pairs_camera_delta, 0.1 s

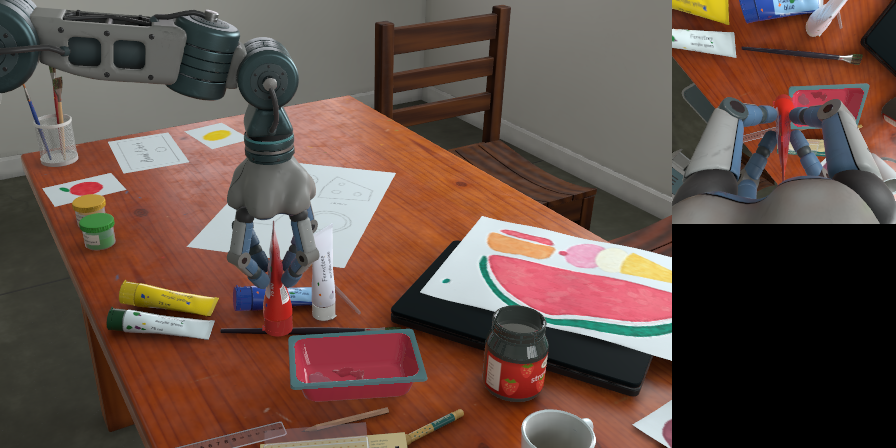R -78 59 1016, 1 89 46, 74 30 -61, 30, tips 0 -26 156, 23 0 156, 0 23 156, -25 0 156. Camera 686, -1 -89 -46

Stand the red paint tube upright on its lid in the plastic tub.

position x=+53 y=+6 z=-6 rotation rx=+0.1 ry=+0.0 rz=+0.0 grip=-15 thumb thumb_x=+0 thumb_y=+6 thumb_z=-2 index index_x=-10 index_y=+0 index_z=-4 middle middle_x=+0 middle_y=-11 middle_z=-5 ring ring_x=+11 ring_y=+0 ring_z=-5
